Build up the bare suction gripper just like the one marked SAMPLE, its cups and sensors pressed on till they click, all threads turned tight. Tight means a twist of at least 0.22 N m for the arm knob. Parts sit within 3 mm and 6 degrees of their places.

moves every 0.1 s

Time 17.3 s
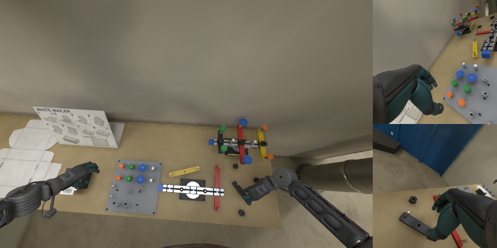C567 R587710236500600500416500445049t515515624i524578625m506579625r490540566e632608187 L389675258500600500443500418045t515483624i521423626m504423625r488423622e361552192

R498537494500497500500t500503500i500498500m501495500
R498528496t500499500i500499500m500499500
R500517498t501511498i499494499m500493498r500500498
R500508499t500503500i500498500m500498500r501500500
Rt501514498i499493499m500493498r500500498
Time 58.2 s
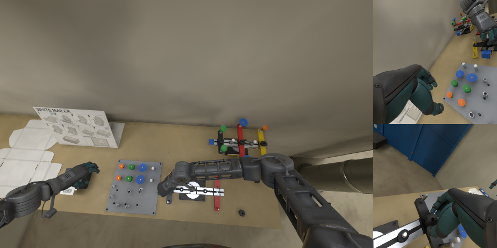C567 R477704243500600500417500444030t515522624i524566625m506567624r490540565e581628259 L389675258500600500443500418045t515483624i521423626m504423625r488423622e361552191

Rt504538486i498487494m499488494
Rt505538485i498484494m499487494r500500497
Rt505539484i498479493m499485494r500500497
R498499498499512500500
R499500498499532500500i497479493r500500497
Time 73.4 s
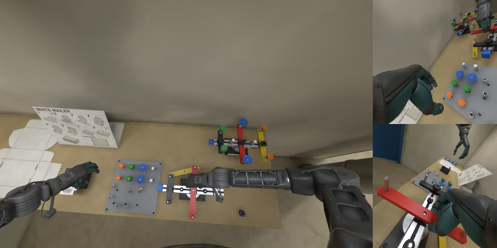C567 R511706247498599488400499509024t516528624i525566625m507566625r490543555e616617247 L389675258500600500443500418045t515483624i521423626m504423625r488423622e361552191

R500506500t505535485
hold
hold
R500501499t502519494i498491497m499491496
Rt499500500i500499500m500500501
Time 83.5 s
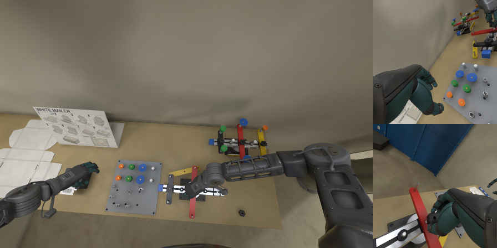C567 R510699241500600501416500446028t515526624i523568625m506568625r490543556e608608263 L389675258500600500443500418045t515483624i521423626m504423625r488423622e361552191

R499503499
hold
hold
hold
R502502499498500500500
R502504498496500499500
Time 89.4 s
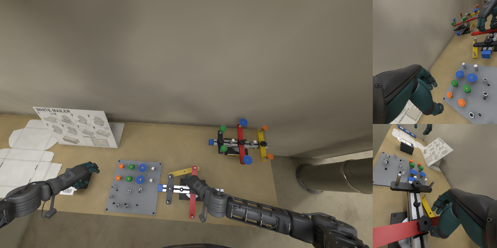C567 R510703246500600500428500570039t508521623i524575625m506575626r490540566e614632210 L389675258500600500443500418045t515483624i521423626m504423625r488423622e361553191

R494501485t504492501
R489500489t506496501
R486500495t506499500
R485500501t506503500
R486500506t505506500
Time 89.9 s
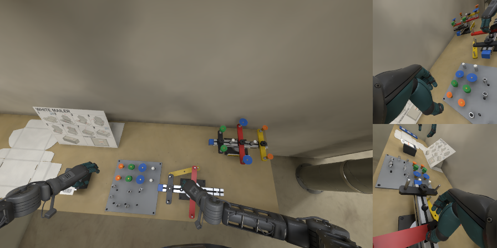C567 R505703241500600499428501570052t513508624i524575625m506575626r490540566e610635208 L389675258500600500443500418045t515483624i521423626m504423625r488423622e361552192

R489500512t504510500
R494500517t501512500
R500499519t498514500
R507500519t494514499
R514500516
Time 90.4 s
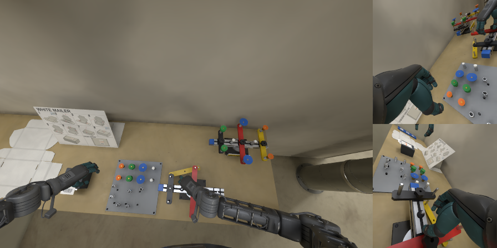C567 R501703246499600499429500570039t525522624i524575625m506575626r490540566e607636211 L389675258500600500443500418045t515483624i521423626m504423625r488423622e361552192

R519501511t489503499
R520502501t489496500
R517502495t491492501
R511502494t494488502
Rt498487502
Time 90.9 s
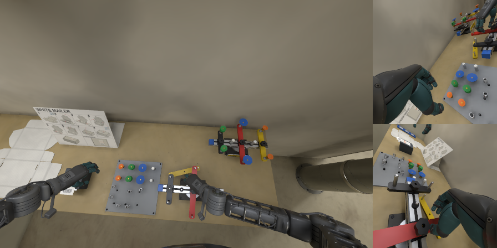C567 R509703248500600500428500570035t510525623i524575625m506575626r490540566e613633211 L389675258500600500443500418045t515483624i521423626m504423625r488423622e361552191

Rt500490501
Rt502492501
Rt504495501
Rt505500500
Rt504503500
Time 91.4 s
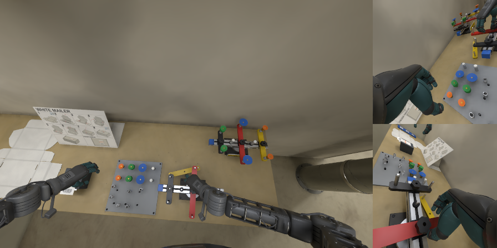C567 R509703247500600500428500570046t512514625i524575625m506575626r490540566e613632210 L389675258500600500443500418045t515483624i521423626m504423625r488423622e361552191

R501500494t504504500
R501500487t504504500e503498496
R498500483t505503500
R493500485t506503500
R487500489t507503500
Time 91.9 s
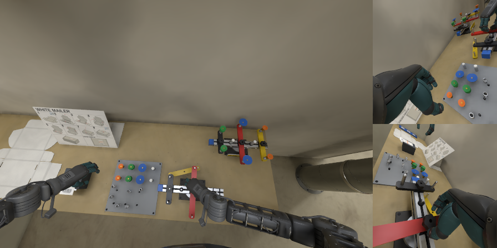C567 R510703243500600500428500570043t512517624i524575625m506575626r490540566e613632208 L389675258500600500443500418045t515483624i521423626m504423625r488423622e361552191

R483500494
R482500501t506507500
R484499507t504508499
R489499513t501509499
R495499516t498508499
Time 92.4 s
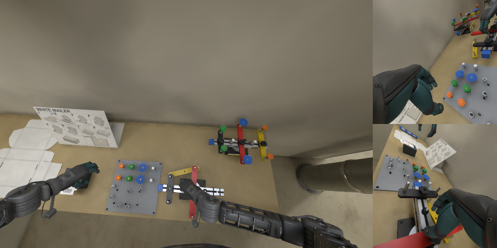C567 R502703242500600499428501570043t521517625i524575625m506575626r490540566e608636209 L389675258500600500443500418045t515483624i521423626m504423625r488423622e361552192

R501500518t496505499
R507500517t493503500
R514500513t491499500
R517501507t490496501
R518502499t491491501
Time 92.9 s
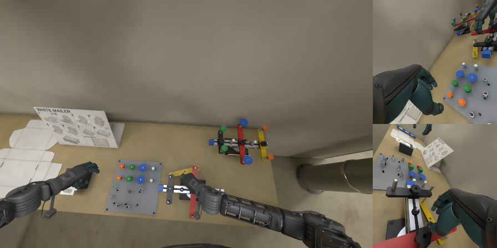C567 R505703249499600500429500570031t517529623i524575625m506575626r490540566e610635212 L389675258500600500443500418045t515483624i521423626m504423625r488423622e361552191

R516502494t494488501
R510502493t497486501
Rt501487501
Rt502492501
R500500500t504495501
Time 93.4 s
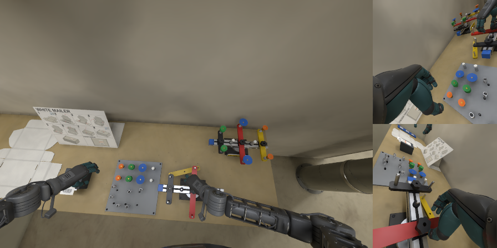C567 R509703247500600500428500570045t510516624i524575625m506575626r490540566e613633210 L389675258500600500443500418045t515483624i521423626m504423625r488423622e361552191

Rt505497501
Rt505500501
R500500499t504502500
R501500493t504503500
R502500488t504504500
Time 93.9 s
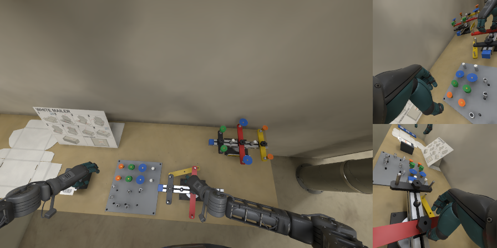C567 R509703247500600500428500570046t513514625i524575625m506575626r490540566e613632210 L389675258500600500443500418045t515483624i521423626m504423625r488423622e361552191

R499500485t505504500
R494500485t505504500
R488500489t504504500e492506497
R485500495t504505500
R485500502t502505500
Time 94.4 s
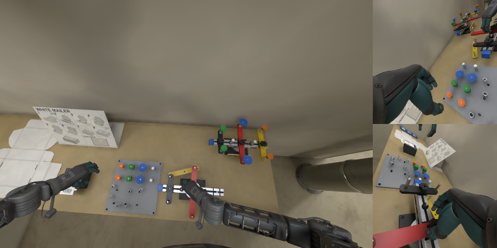C567 R505703240500600499428500570046t517514625i524575625m506575626r490540566e611634207 L389675258500600500443500418045t515483624i521423626m504423625r488423622e361552192

R486500507t501507499
R489499512t500508499
R493499516t498508499
R500500518t496507499
R506500518t493506499
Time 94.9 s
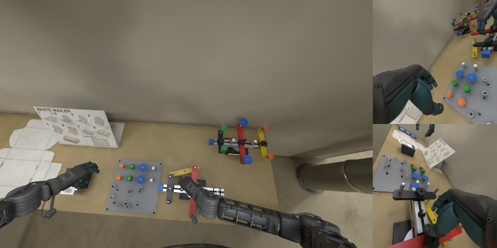C567 R501703246499600499429500570037t523523624i524575625m506575626r490540566e607637210 L389675258500600500443500418045t515483624i521423626m504423625r488423622e361552192

R513501514t491503500
R517501509t489498500
R518502502t490493501
R518502496t493489501
R513502489t496487502
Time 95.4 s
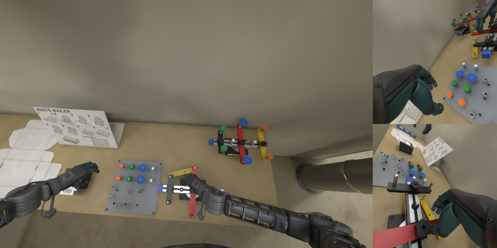C567 R509703248500600500428500570035t510525623i524575625m506575626r490540566e612633211 L389675258500600500443500418045t515483624i521423626m504423625r488423622e361552191

R508501485t500488501
R501501484t502491501
R496501486t505494501
R490500490t505499501
R489500493t504501500m500499500
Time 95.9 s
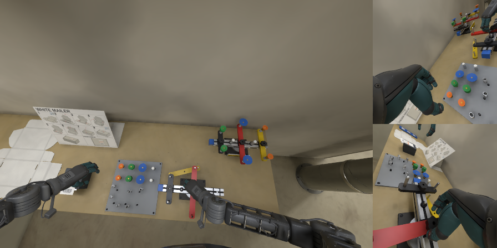C567 R507703241500600500428500570048t513512625i524575625m506575626r490540566e612633206 L389675258500600500443500418045t515483624i521423626m504423625r488423622e361552192

R495500493t503509499i499497500m500497499e497502499
R504500493t502516498i499494499m500494498r500500497
R512500498t502520497i499492499m500492498
R514500502t501516497r500500497
R509500504t499495501i500504501m500504501r500500503
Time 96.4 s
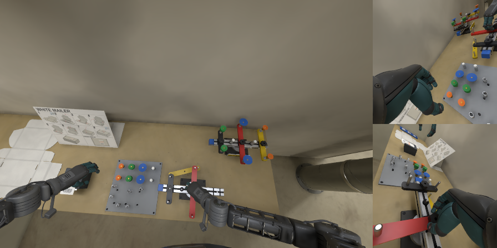C567 R510704239500600499428500570026t518528623i523568625m507571625r490541563e615631206 L389675258500600500443500418045t515483624i521423626m504423625r488423622e361552192

R505500504t497491502m500504501r500500503
Rt496490502i500505501
Rt498496500
Rt500500499m499500500
Rm500499500
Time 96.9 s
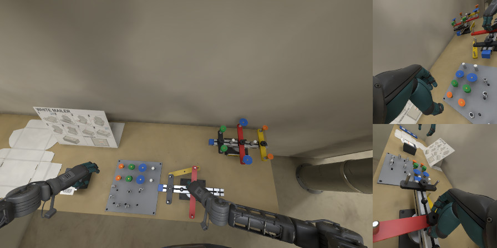C567 R511704240500600500428500570040t514519624i523574626m506574625r490541566e615631206 L389675258500600500443500418045t515483624i521423626m504423625r488423622e361552191

R499500500500497500500t501501500i500499500
R499500500500480500500
R499500500500463500500
R500500502500456500500
R499500500499455500500
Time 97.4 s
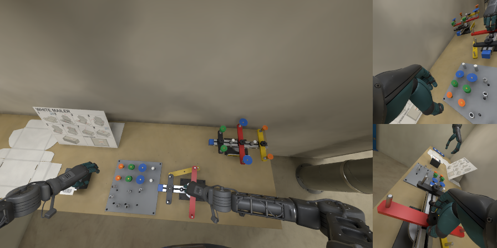C567 R510704239500600500403500525038t515520624i523573626m506573625r490541566e619626222 L389675258500600500443500418045t515483624i521423626m504423625r488423622e361552191

R499500500499456500500e493476572
R499499501499456500500
R499500501499455500500
R499500501499453500500e466474563
R500500501499452499500
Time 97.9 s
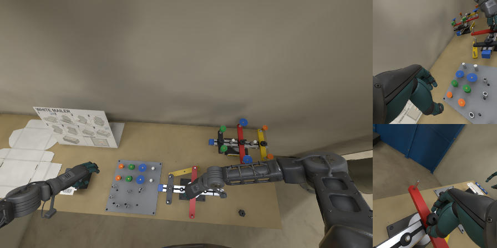C567 R510704240500600501416500446038t515520624i523573626m506573625r490541566e610613257 L389675258500600500443500418045t515483624i521423626m504423625r488423622e361552191

R499500500499452499500
R499500499499452500500
R499499499499452500500
R499499499499464499500
R499500500499482499500
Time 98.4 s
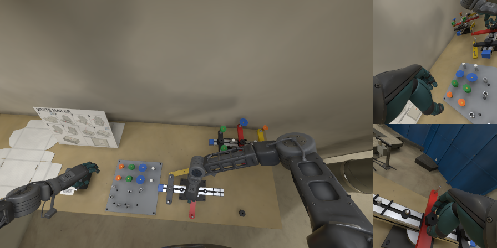C567 R510704239500600500476500403038t515520624i523573626m506573625r490541566e590610272 L389675258500600500443500418045t515483624i521423626m504423625r488423622e361552191

hold
R501500500t500501500i500497500m500498500
Rt500511500i500493500m500489500
Rm500492500
Rt500500499i500493500
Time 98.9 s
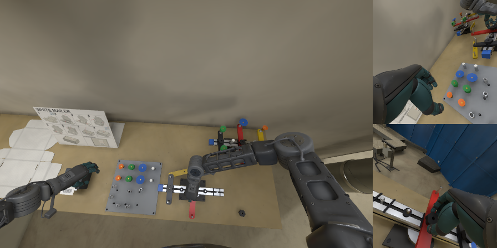C567 R510704240500600500477500403029t515523625i523568626m507566626r490541566e588610273 L389675258500600500443500418045t515483624i521423626m504423625r488423622e361552191

Rt501510497i500495498m500496498
Rt502526492i499488496m499488495r500500498
Rt504540485i498483494m499484492r500500497
R500500499500513500500t503532489i498486495m499487494
R500500499500532500500t504533488i498485495m500487494r500500497
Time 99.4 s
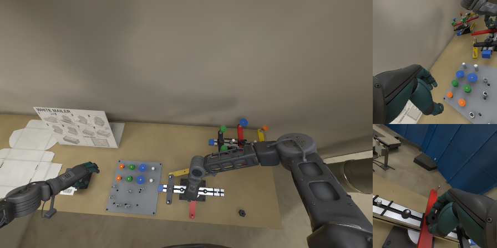C567 R510704240500600500465500406025t514525624i524565625m506564624r490541563e590610272 L389675258500600500443500418045t515483624i521423626m504423625r488423622e361552191

R500500499500545500500t505536486i497483494m499485494r500500497
R500500499500549500500t507540483i497481493m499483492
R500500499500549501500t508541482i496480493m499482492r500500497
R500500499500548501500t508539483i497481493m500483492
R499499498500546501500t507537484i497482493m501485493r500501497
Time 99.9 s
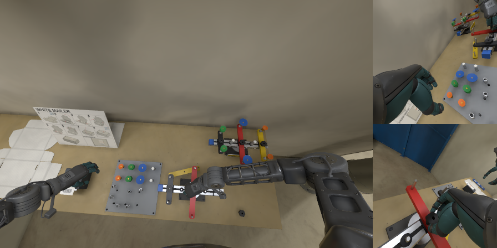C567 R510704240501600500409501458024t513525624i524566625m505564625r490541559e610614257 L389675258500600500443500418045t515483624i521423626m504423625r488423622e361552191

R499500498500544501500t507535486i497482494m501486494
R500500498500543501500t507533487i496484494m500487494r500501498
R500500498500543500500t508532488i496485495r500501498
R500500498501544500500t508531489m500487495
R500500498501546500500r500501499
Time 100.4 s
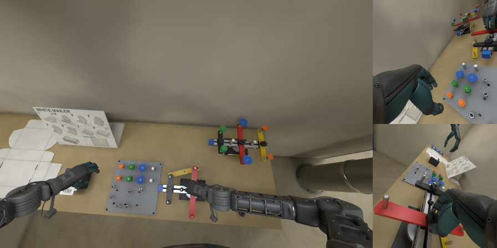C567 R510704240501600499410501543025t514525624i523566625m506564625r490542556e618626224 L389675258500600500443500418045t515483624i521423626m504423625r488423622e361552191

R500500498501548501500
R499500498500549501500e477520440
R499500498500548500500
R499500498501532500500
R499500498501513500500
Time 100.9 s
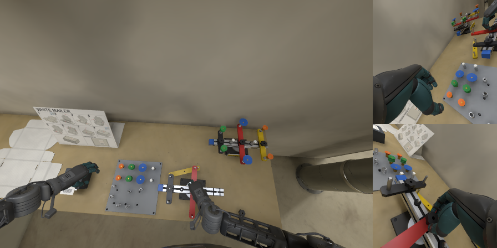C567 R511704240500600500460500592025t514525624i523566625m506564625r490543555e608635196 L389675258500600500443500418045t515483624i521423626m504423625r488423622e361552192

Rt506530490m499487495
hold
hold
R499500499500520500500e483507484
R499500499500539500500
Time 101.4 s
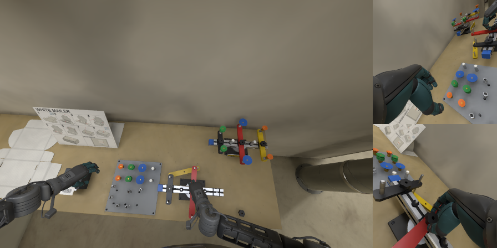C567 R511704240500600500479501598025t516525624i523566625m505563625r490543555e605637193 L389675258500600500443500418045t515483624i521423626m504423625r488423622e361553191

R499500498500547500500
R500500499500548500500
R500500499501548500500e446509472
R501500499501545500500
R501500500500529500500
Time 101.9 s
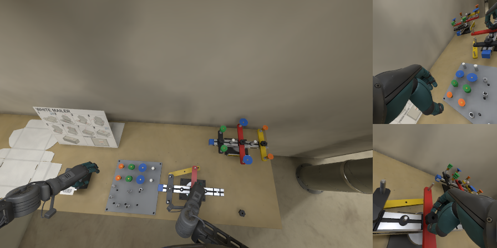C567 R511704240499600500557501582025t515525624i523567625m505564625r490543555e579641176 L389675258500600500443500418045t515483624i521423626m504423625r488423622e361552191

hold
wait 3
R501500500t502515496i499492498m501494498
Rt499500500i500499500m500499500
Rt500498500i500502500m500502500
Rt500496500i500504500m499504500
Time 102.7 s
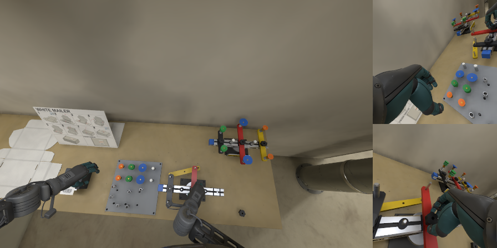C567 R511704240500600499560501580028t515523625i524567626m505564626r490543555e575641175 L389675258500600500443500418045t515483624i521423626m504423625r488423622e361552191

Rt500494500i500508500m500510500r500499503
Rt500496500i500507500r500499505
Rt500499500i500503500m501505500r500499505
Rr500499506
R499500501500490500500t500502500r500499505
